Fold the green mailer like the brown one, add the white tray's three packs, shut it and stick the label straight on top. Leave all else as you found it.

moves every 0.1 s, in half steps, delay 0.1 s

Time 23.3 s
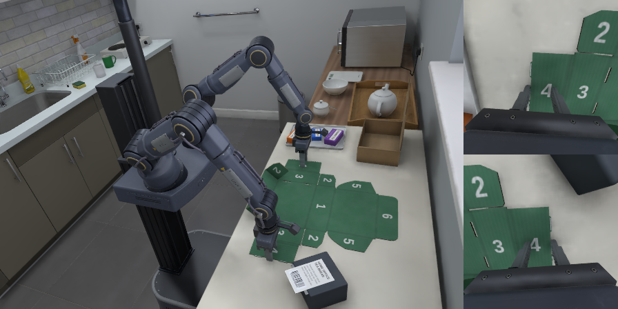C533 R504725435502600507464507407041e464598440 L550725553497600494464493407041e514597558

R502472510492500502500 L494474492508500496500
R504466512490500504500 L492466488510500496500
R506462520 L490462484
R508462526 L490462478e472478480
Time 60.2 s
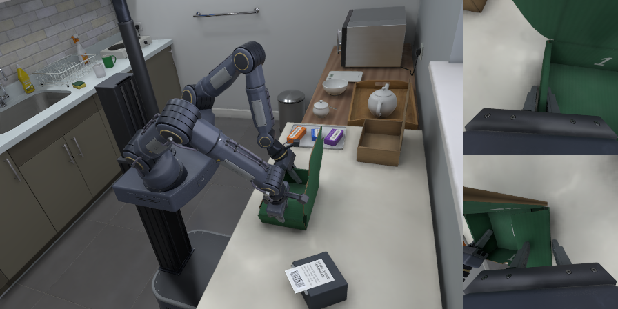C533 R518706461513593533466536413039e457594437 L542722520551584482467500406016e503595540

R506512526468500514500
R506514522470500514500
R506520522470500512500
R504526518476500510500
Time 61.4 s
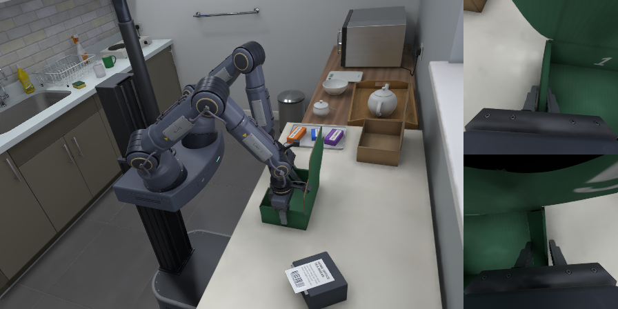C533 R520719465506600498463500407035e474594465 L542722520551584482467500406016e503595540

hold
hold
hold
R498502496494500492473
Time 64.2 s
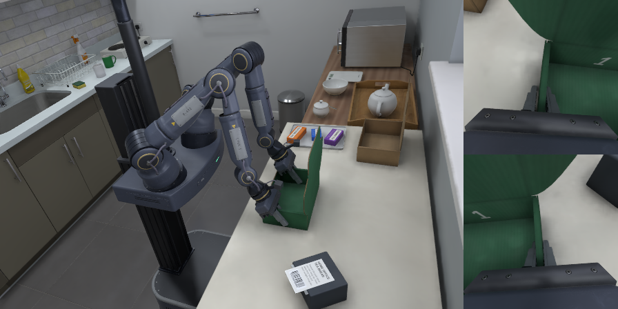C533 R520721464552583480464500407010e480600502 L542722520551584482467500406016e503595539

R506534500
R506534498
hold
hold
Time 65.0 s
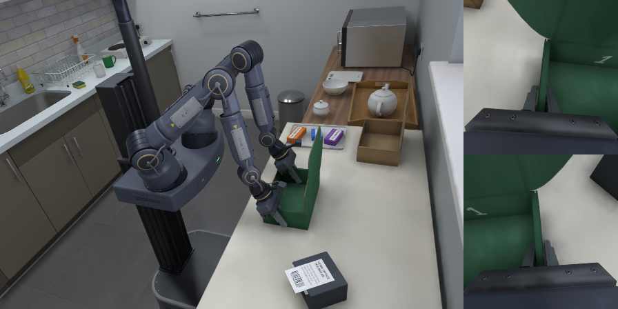C533 R520722464544588483463500407015e479597496 L542721520545588484466500406016e502594539

R494436502508500522500 L490428500512504532540
R488428502510500526500 L488424506512502532540
R486422500512500528500 L494424514510496530531
R470432490510500524500 L514444536506484522500
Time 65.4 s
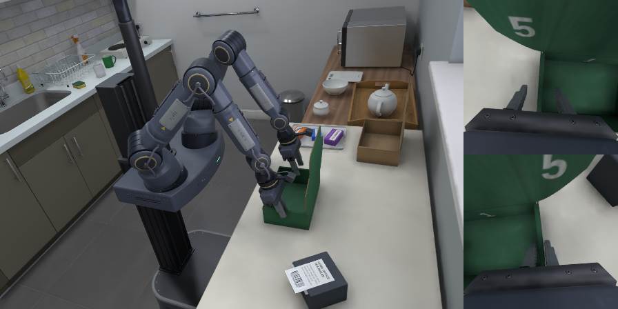C533 R519709465527596490463500407015e469585478 L541706521523597491464500407063e488584537

R454446480506500518500 L534468558502472514500
R436464466 L546482572500466510500
R422476454 L552488578500462506500
R414482448 L554494578498462504500
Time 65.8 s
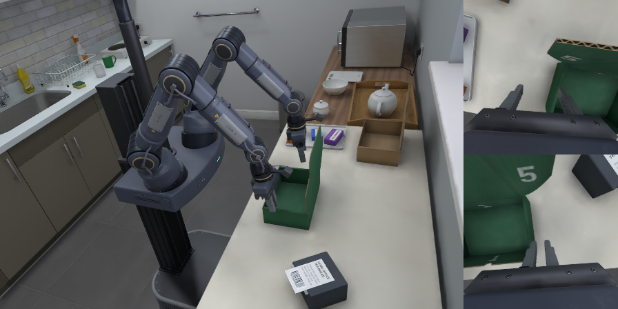C533 R508699459516598493463500407015e456577465 L548699533514599496484498401072e488581540

R414482446 L554500578498462504500
R414482446 L556506580498462506500
R422484452 L554514576500462506500
R450490470 L554520576500462504500e552542514
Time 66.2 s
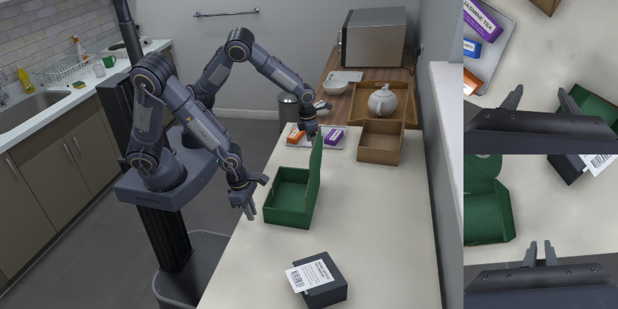C533 R490695448517598493463500407015e442571457 L560699549510599498512497401072e497585545

R480498490500500502500 L554524578498462504500e554548516
L554524578498462504500
R500500502 L554524578498462506500
L552518576498462504500
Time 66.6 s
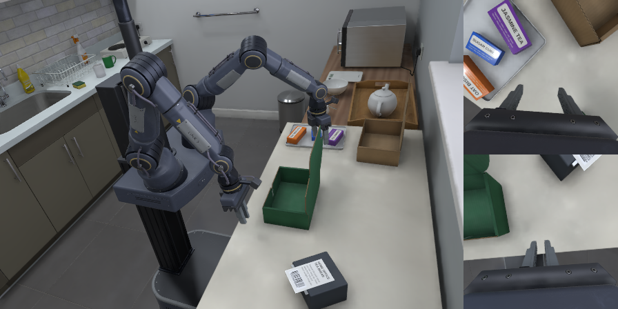C533 R486694445516599494463500407015e436569455 L572704565507600500539497408072e508594549

L554516578498462504500
L554514578500462504500
L554512576500462506500
L554510576498462504500
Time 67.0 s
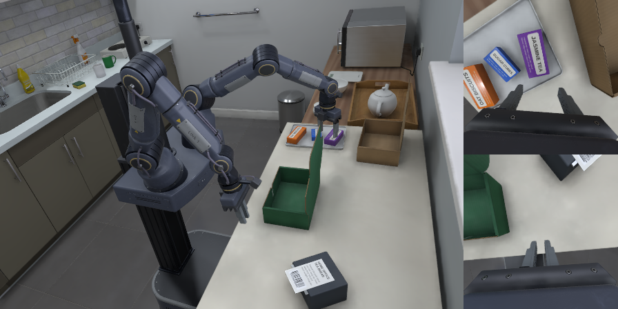C533 R486694445516599493463500407015e436569455 L584707581503600501563499422072e518605557

L548508570498466504500
L528504544500480502500
R498500500 L510502518500492500500
hold
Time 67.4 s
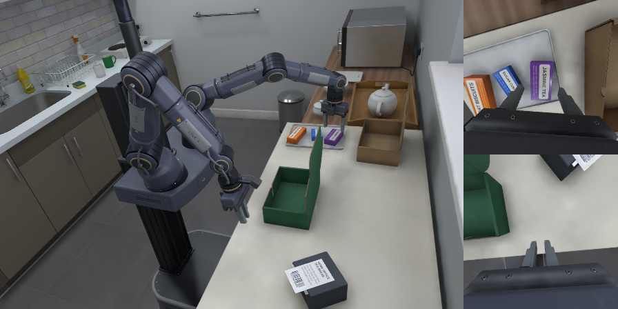C533 R486694445516599493463500407015e436569455 L592709593499600500577501437072e525617567

hold
hold
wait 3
R496500498
hold
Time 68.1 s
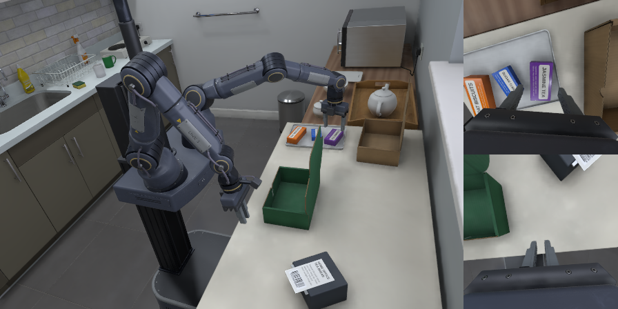C533 R486694445516599493463500407015e436569455 L592709593500600500577500436072e525617568

hold
hold
L498508500500496500493
L498518500500494500500
L500524500500494500500
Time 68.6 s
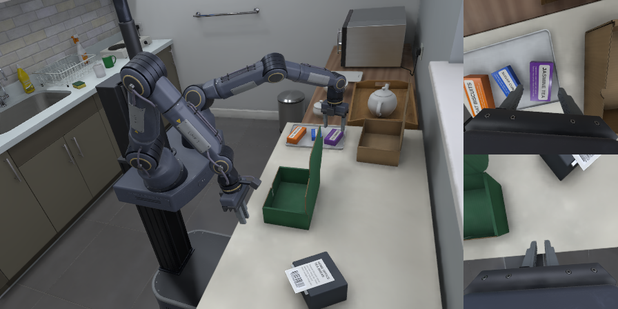C533 R486694445516599493463500407015e436569455 L592710593500600500578500438072e526618568

L500524500500494500500
L498526500500494500500
L498530502
L498532500e506528496
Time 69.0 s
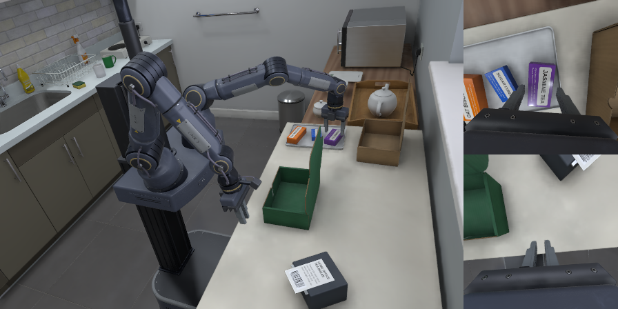C533 R486694445516599493463500407015e436569455 L592716593500600500581500441065e527621568

L498530500
L498520500
hold
hold
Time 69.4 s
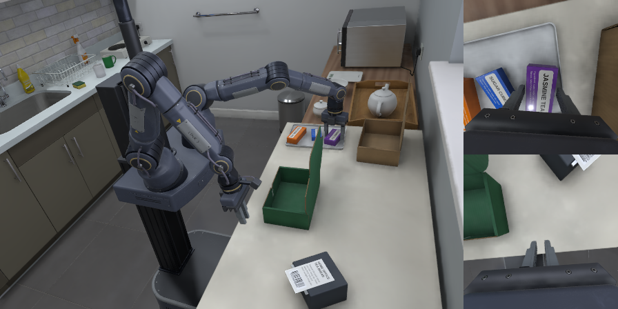C533 R486694445516599493463500407015e436569455 L592721593500600500581500441065e528626568

hold
L498498500500500500497
L498498500500500500496
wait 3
L498498500500500498497
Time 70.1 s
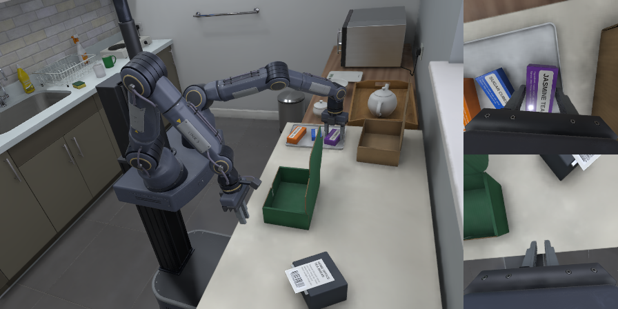C533 R486694445516599493463500407015e436569455 L592721593500600500581500441061e528626568

hold
L498498500500500500497
hold
L498498500500500500497
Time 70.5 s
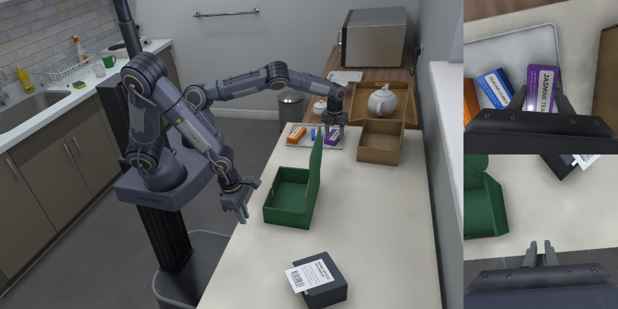C533 R486694445516599493463500407015e436569455 L592721593500600500581500441055e528626568

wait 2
L498498500500500500496
L498498500500500500509
hold
L498498500500500500497
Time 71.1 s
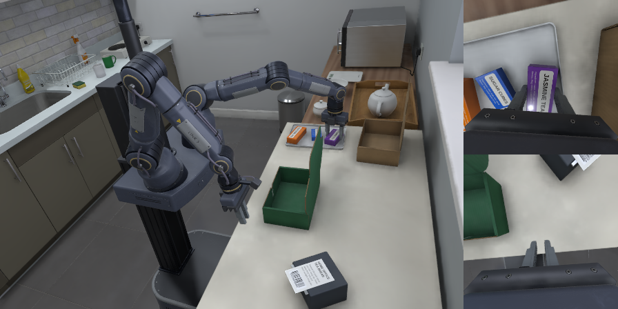C533 R486694445516599493463500407015e436569455 L592721593500600500581500441052e528626568

L498498500500500500496
L498498500500500500509
hold
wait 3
L498470500
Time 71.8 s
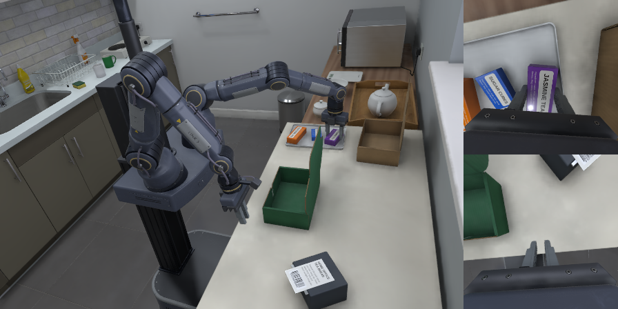C533 R486694445516599493463500407015e436569455 L592721593500600500581500441052e528626568

L496442500
L490430494500502500500
L480436482500508500500
L460448464500518500500
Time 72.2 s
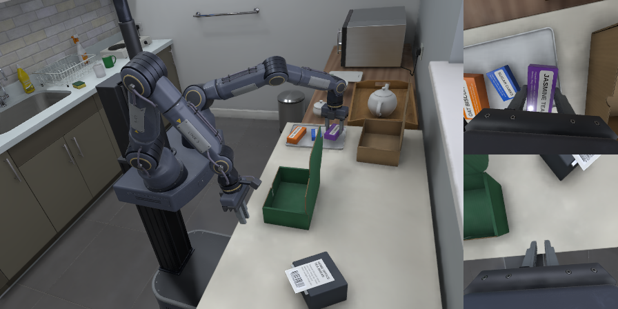C533 R486694445516599493463500407015e436569455 L592712593500600500581500441053e526619567

L440460446500528500500
L428468434500534500500e454432446
L424470430500536500500
L422472430500536500500
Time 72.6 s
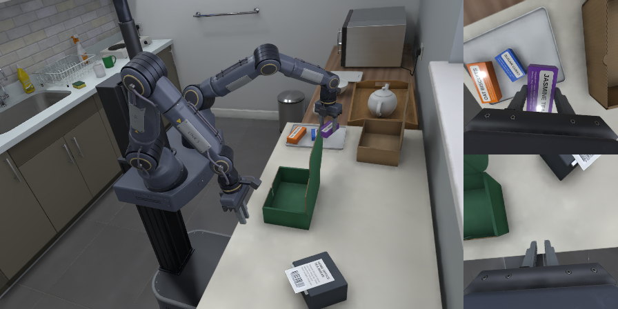C533 R486694445516599493463500407015e436569455 L581703583500600500569499427053e518604558

L422472430500534502500
L422472430500534502500
L424472430500534500500
L422472430500536500500
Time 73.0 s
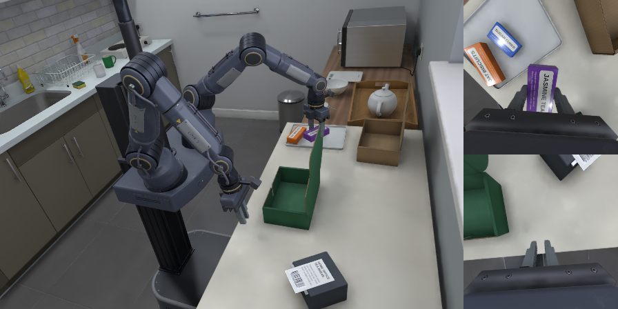C533 R486694445516599493463500407015e436569455 L565698568500600500548500412053e506591551

L424474434500534502500e438460472
L428478432500534502500e440466472
L434482428500534500500
L440488424500534500500
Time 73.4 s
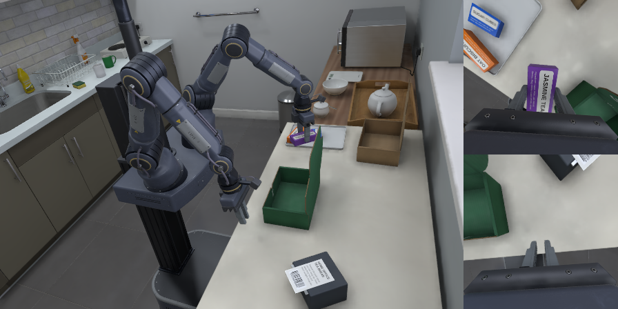C533 R486694445516599493463500407015e436569455 L549693553500600500524500403053e492581546

L450494422500534500500
L462504416500534500500
L470512410500536502500
L478520404500536502500
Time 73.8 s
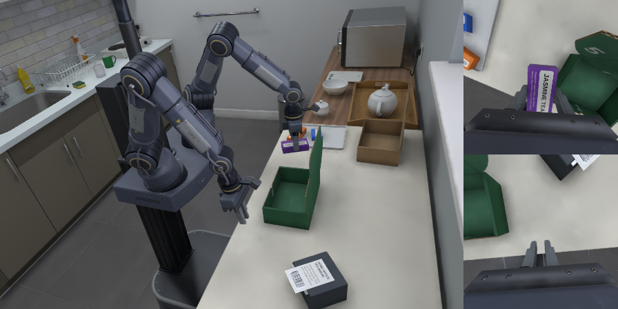C533 R486694445516599493463500407015e436569455 L539692536501600500499500400053e483578541

L486524404500534500500
L490526400498536500500e498534452
L490526408498534500500
L492516444498520500500
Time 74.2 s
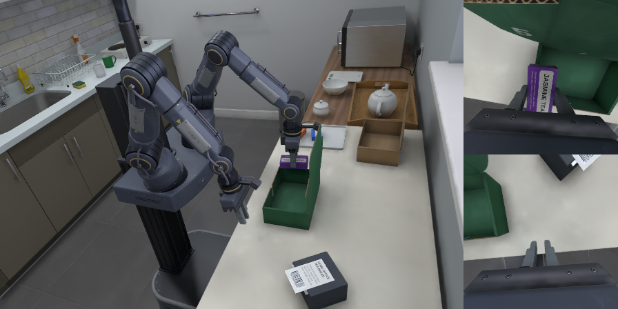C533 R486694445516599493463500407015e436569455 L535697515500600501472500404053e482583532

hold
L500498502
hold
hold
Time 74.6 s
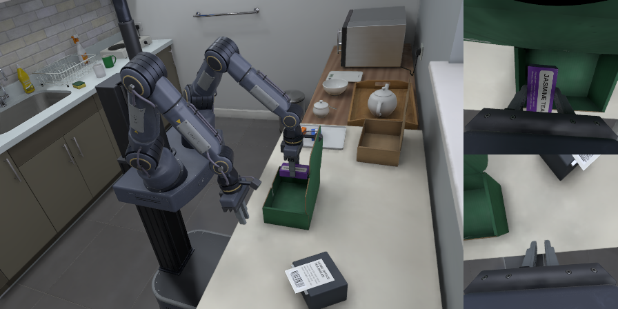C533 R486694445516599493463500407015e437569455 L534699508500600500464500407053e482586528

hold
hold
hold
L500498504
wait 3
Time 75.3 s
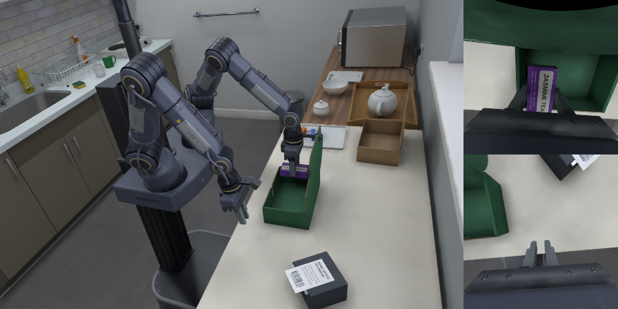C533 R486694445516599494463500407015e437569455 L535699508500600500464500407053e482586529

L504534502500498498500
L508570504500496498500
L506590504500496500500
L502586502
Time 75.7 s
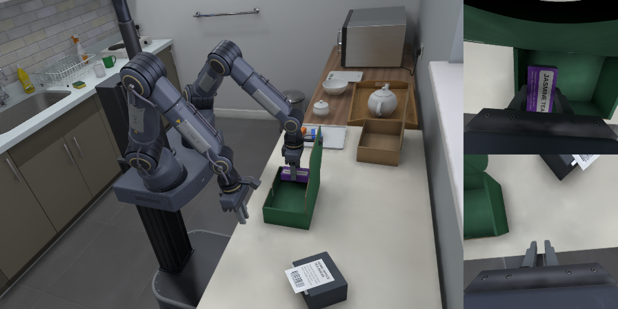C533 R486694445516599493463500407015e437569455 L536706508500600500465500406053e485590526

L498568502
L498546502
L498522502
L500506502
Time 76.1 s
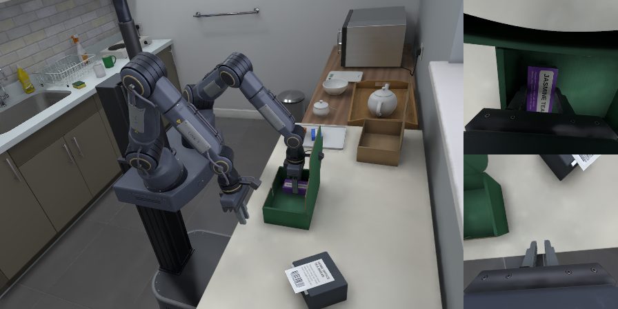C533 R486694445516599494463500407015e436569455 L536721508500600500466500406053e491599523

hold
hold
L498498502500500500510
L498498502500500500506
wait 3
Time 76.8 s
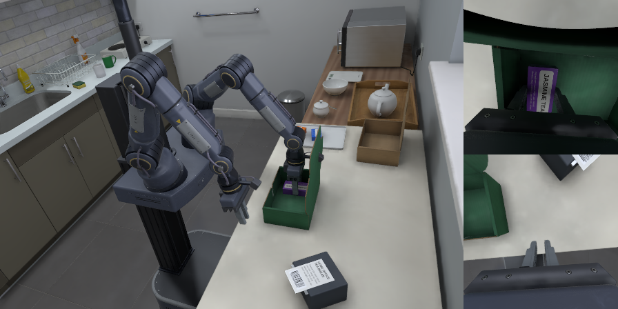C533 R486695445516599494463500407015e437569455 L536722508500600500466500406053e492600523

hold
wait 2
L498494502
L498470502
L500442502e474468506
